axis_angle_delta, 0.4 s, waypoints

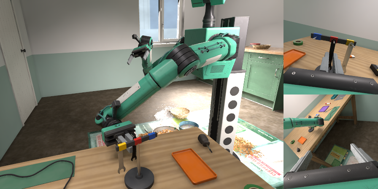R 511 5 272, 42 75 -50, 75 -60 -27, 110. L 603 647 99, -41 91 -3, 91 41 1, 11. Camera 629 1113 430, -12 -94 -33, -99 14 -3

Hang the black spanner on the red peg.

left position: 0.0 0.0 0.0; gripper: 2.8
